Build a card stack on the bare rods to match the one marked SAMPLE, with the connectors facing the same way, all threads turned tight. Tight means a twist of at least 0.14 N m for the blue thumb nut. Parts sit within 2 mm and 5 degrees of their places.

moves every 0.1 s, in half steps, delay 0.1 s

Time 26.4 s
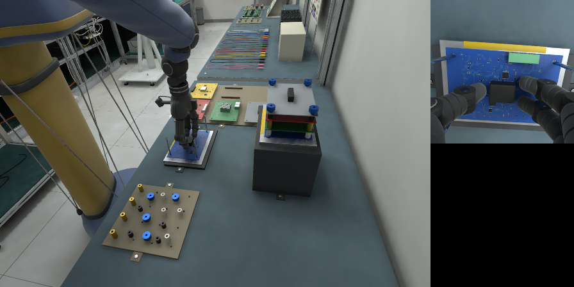C538 R463622418500600500521500598043t500467676i515532678m485532678e437480328

R499436503t500512500i500488500m500488500e489468487
R498424501t500501500i500499500m500499500e489460487
R498420488t500506498i500495498m500495498e475458475
R499428471t500501500i500499500m500499500e459462465
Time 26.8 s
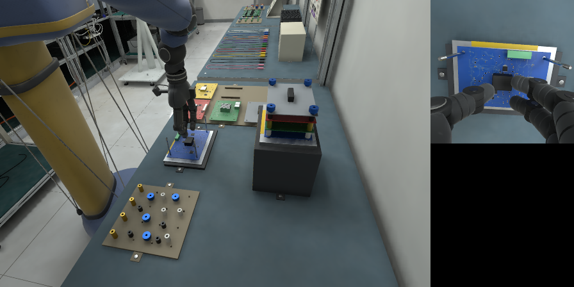C538 R463608417501600500521500598023t500477676i515522678m485522678e434472324

R499450439t500507498i500494499m500494499e437468455
R499472414498498501500t500510497i500492498m500492498e419474446
R497488400t500501501i500498501m500498501e409482446
R500494395500498500500t500500501i500499500m500499500e403484447
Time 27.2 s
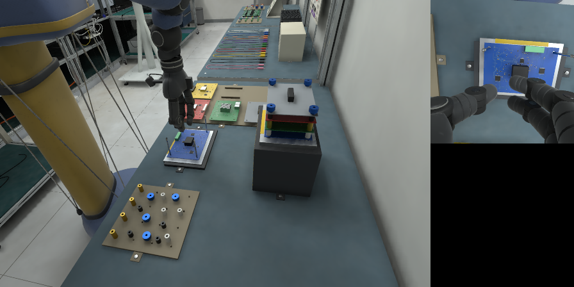C538 R463599402501600500520500598007t500486674i515515676m485515676e418466313

R500498395t500504499i500496499m500496499
R498498398t500498501i500501501m500501501
R499496393498498501500i500502501
R499496393
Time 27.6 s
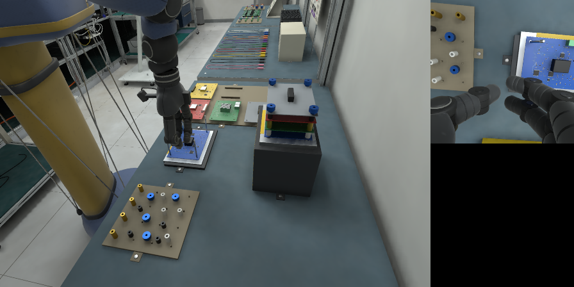C538 R464599379500600501519499598007t500485675i515515677m485515677e398464304

R500498395
R498504396
R497520406
R499538420499498498500
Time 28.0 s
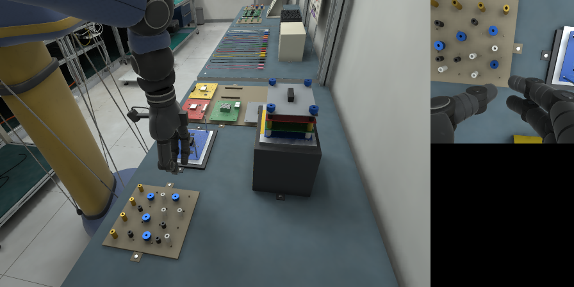C538 R464601355500600500518500598012t500482676i515517678m485517678e384463300

R500556448
R498566469
R498558486e527506506
R497542497e526508508
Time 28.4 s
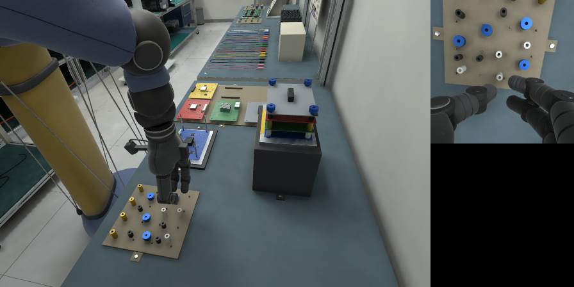C538 R464614344500600500517500599012t500482676i515517678m485517678e387465301

R499518503
hold
R496496501
hold
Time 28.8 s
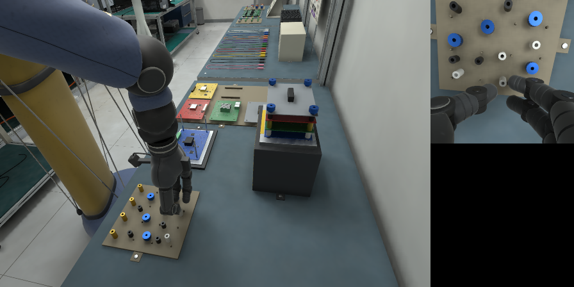C538 R464618344501600500517500599012t500482676i515517678m485517678e387466301

R499498503
R501504502
R503512501
R503520501
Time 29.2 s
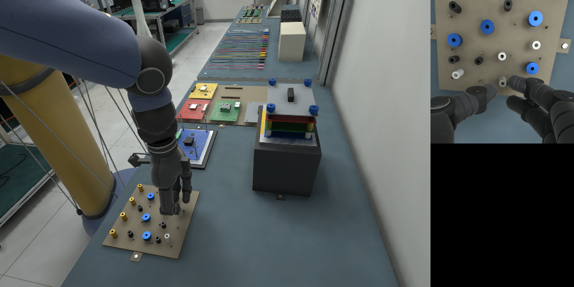C538 R464619344501600500517500599012t500482676i515517678m485517678e389466301

R503524501
R501522502
R498516501
R496508501
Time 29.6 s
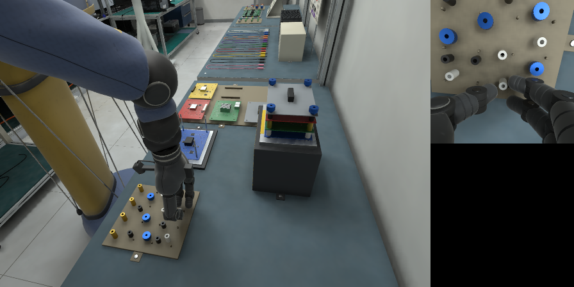C538 R465625344500600500517500599012t500482676i515517678m485517678e392468303

hold
hold
Rt500504500i500496500m500495500
Ri500495500m500494500
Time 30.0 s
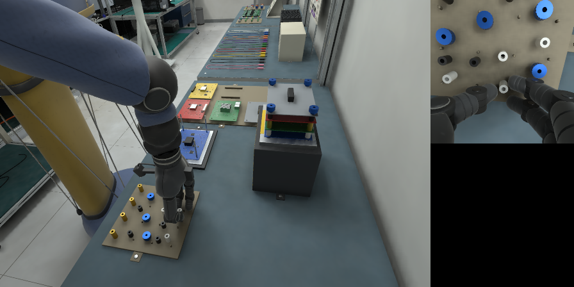C538 R465626344501600500517500599012t500482676i515517678m485517678e392468303

Rt500505500
Rt500505500i500495500m500494499
Rt500501500i500499500m500499500
Rt500502499i500497499m500498499
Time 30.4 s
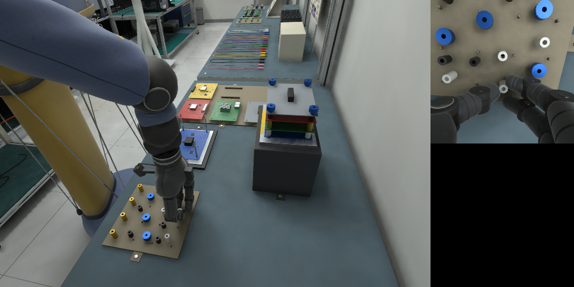C538 R465625344501600500517500599002t500487677i515513679m485510678e392468303

Rt500505497i500495497m500497498
Rt500507497i500494497m500495498
Rt500506497
Ri500493498m500497499
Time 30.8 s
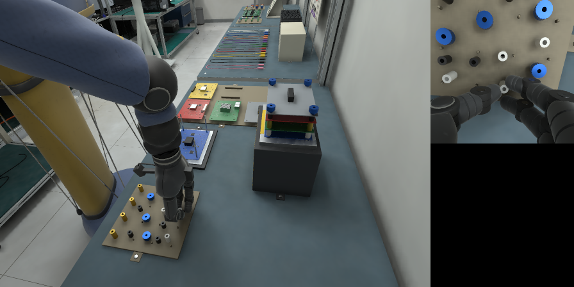C538 R465626344501600500517500599000t500488676i515513678m485507676e392468303

Rt500505498i500492497
hold
hold
R499476503
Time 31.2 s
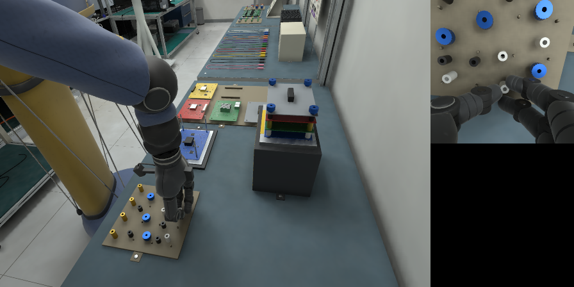C538 R465626344501600500517500599000t500489675i515513678m485505676e392468303

R499456503
R497434505
R495422512
R490422535501500502500
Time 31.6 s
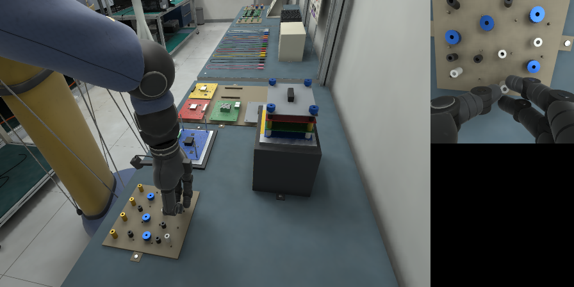C538 R465615344501600500517500599000t500489675i515513678m485505676e385465300

R487432557
R483450577503500503500
R479464591505498503500
R478478600505498503500e534498508
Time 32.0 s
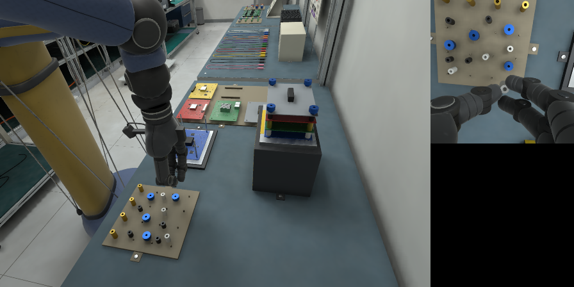C538 R462602358500600502517498599000t500489675i515513678m485505676e385464300

R475486605505500503500e546498512
R474492609505500503500
R474496607505498503500
R474496609507498502500
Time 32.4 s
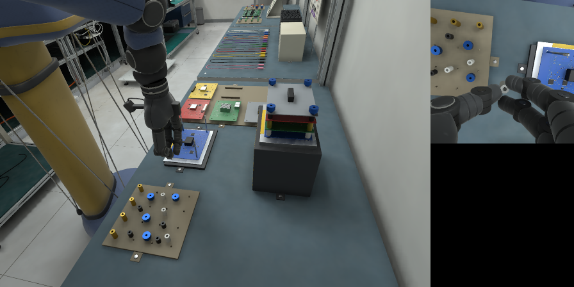C538 R457600380499600505516495599000t500489675i515513678m485505676e397465304

R475496603507500502500
R479498578505500503500
R486498553
R492498528503500501500
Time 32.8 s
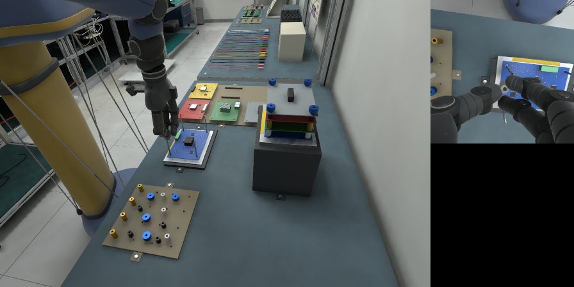C538 R452600400498600508516492598000t500489675i515513678m485505676e408467308

R495496510
hold
hold
hold
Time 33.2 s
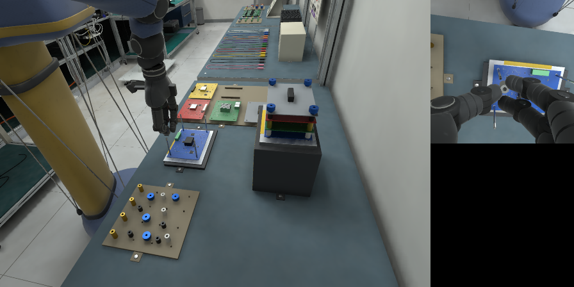C538 R451600402497600509516492598000t500489675i515513678m485505676e408467308

R498500501e497494499
R496504499
R494506500
R489506499
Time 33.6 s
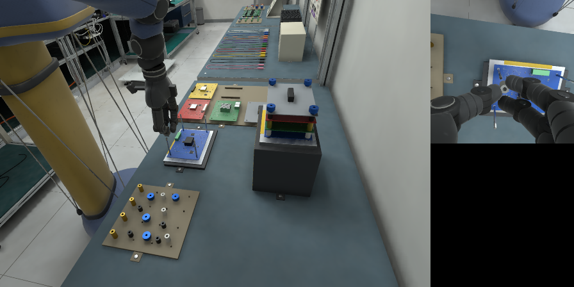C538 R451601402497600509516492598000t500489675i515513678m485505676e408467309

R492506501
R494506502
R496508501
R498508501500500500500
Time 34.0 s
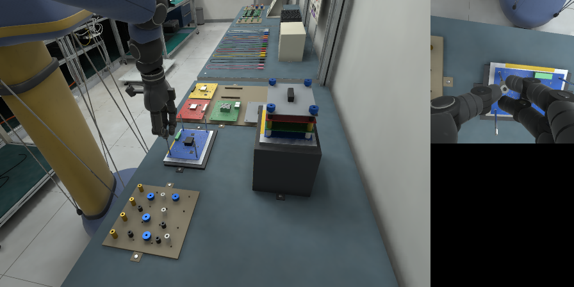C538 R450603401497600509516492598000t500489675i515513678m485505676e408468309

R499506503t500504499i500491497
R499506503
hold
hold
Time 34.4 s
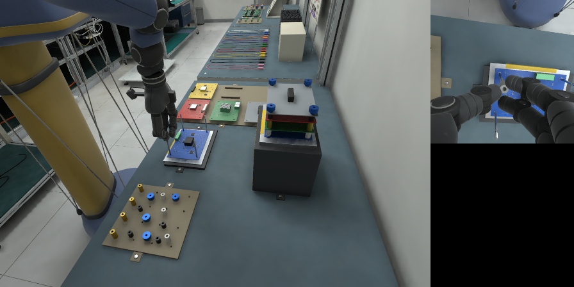C538 R450605401497600509516492598000t500488676i515513678m485505676e409468309

hold
R498510501
R498524501
R497538503
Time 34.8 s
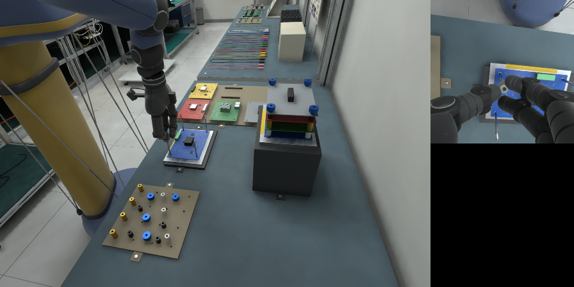C538 R450607401497600509516492598000t500488676i515513678m485505676e409470309

R497546503
R498548501
R498544501e511516507
R497536503e510510505
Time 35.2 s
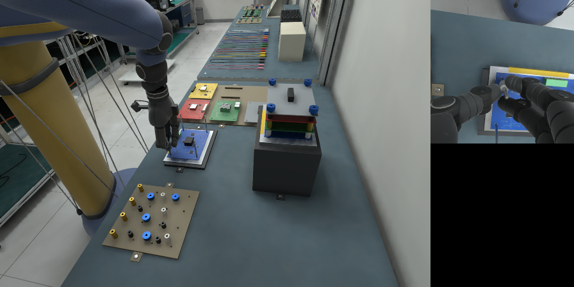C538 R450618401497600509516492598000t500488676i515513678m485505676e413474312

R497522503t500504498i500493497
R496510501t500501499i500498499
Rt500499500i500501500m500501500
Rt500498500i500502500m500503500
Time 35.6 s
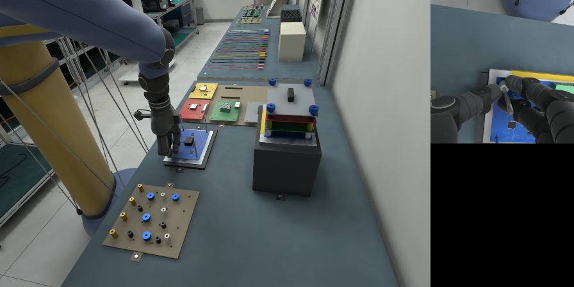C538 R450623401497600509516492598000t500488676i515513678m485505676e414475312

Rt500496500i500503500m500504500
Rt500495500i500504500m500505500
hold
Ri500501500m500506502
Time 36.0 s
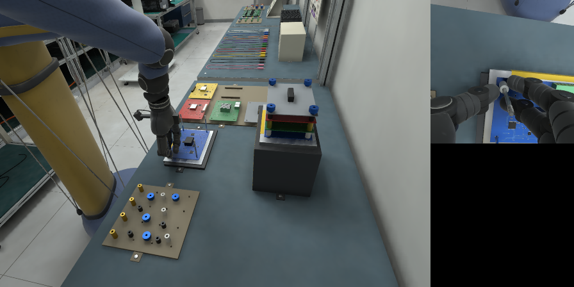C538 R450623401497600509516491598007t500483676i515517678m485509676e414475312

Rm500506502
Rm500506502
hold
hold
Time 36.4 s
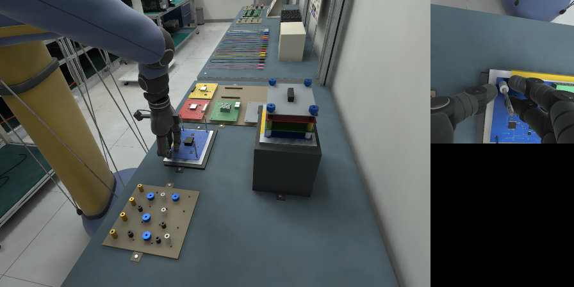C538 R450623401497600509516491598012t500482676i515518678m485515678e414475312

R499478503
R499456503
R499436503
R497424499
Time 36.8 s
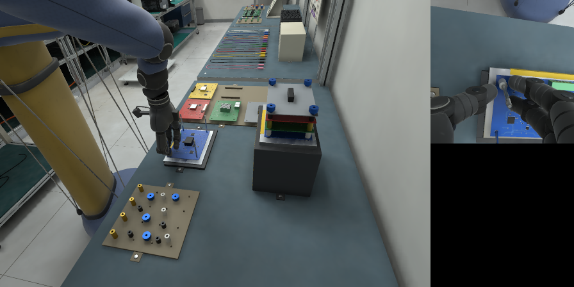C538 R450617401497600509516491598012t500482676i515518678m485516678e411472310

R499420485498504501500
R503428465498508501500
R506452435498514501500
R509474411496518501500
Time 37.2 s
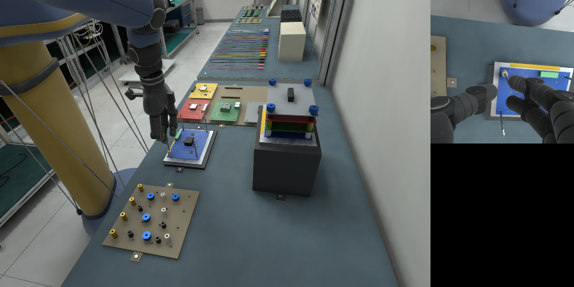C538 R451601396498600509520492598012t500482676i515518678m485516678e399466305

R508490396496520499500
R510496396496522499500
R510498394494522500500
R510498394494522500500
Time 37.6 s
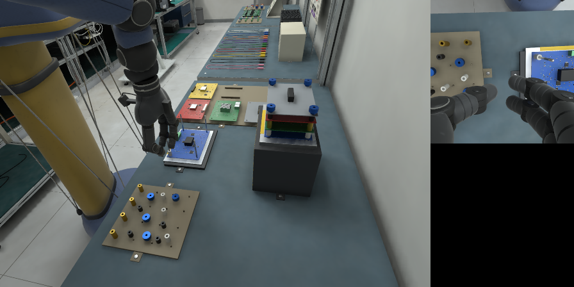C538 R453599373499600507535494593012t500482676i515518678m485516678e383464300

R512496393494522500500
R510496394494522500500
R510498394495522497500
R510502394495522497500
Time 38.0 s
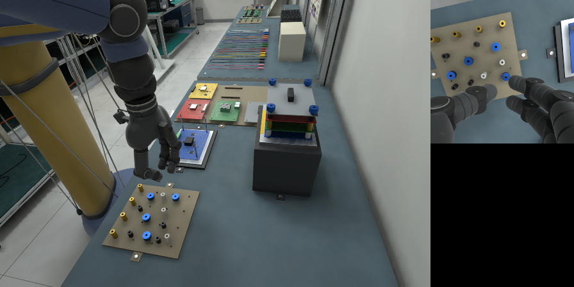C538 R456599349500600504550497586012t500482676i515518678m485516678e372462298

R508516403494520500500
R509534417494518500500
R507554443496512499500
R502566466497508499500
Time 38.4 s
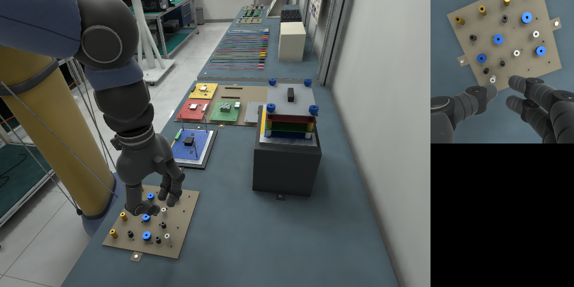C538 R459605328500600501562499578012t500482676i515518678m485516678e372462298

R499560485
R497546499
R497522503
hold
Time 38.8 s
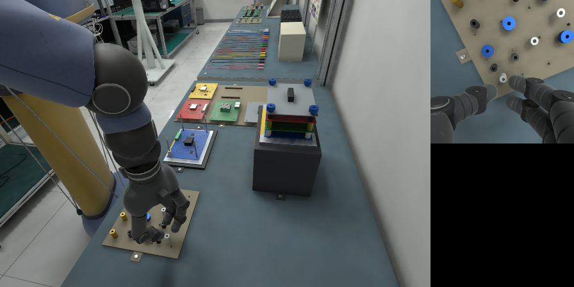C538 R459618325500600500564500577012t500482676i515518678m485516678e376464298

R497496503
hold
R499498503
R499504503
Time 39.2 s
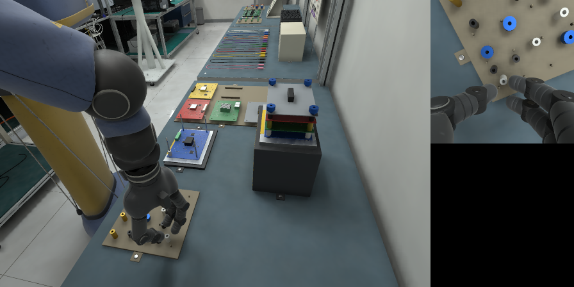C538 R459618325501600500564500577012t500482676i515518678m485516678e376464298

R499512503
R499522503
R498526501
R498522501
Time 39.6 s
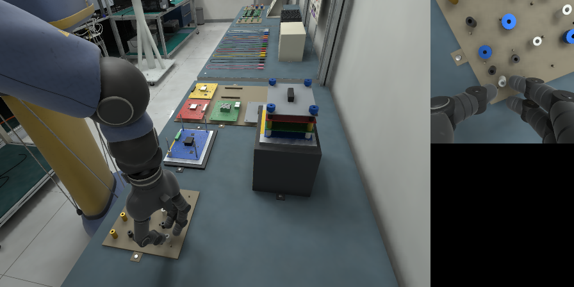C538 R459622325500600500564500577012t500482676i515518678m485516678e379466299

R497514503
R497506503
hold
hold
